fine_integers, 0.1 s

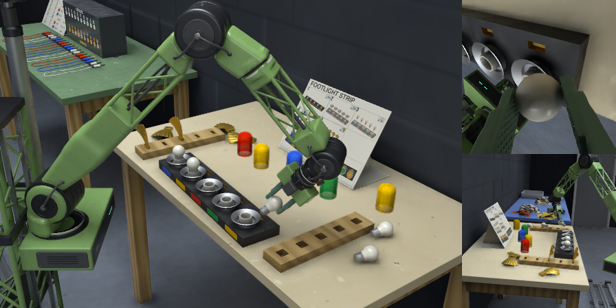R 708 -57 106, -54 32 -78, 56 -56 -61, 43. Base. Camera 580 -1455 959, 0 90 -44, 100 0 0
70756,-5657,10584,-23195,-10397,5190,4294,0,0,0

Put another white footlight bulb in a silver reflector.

67365,-2056,10980,-20945,-13685,3939,4079,-5,10,-1
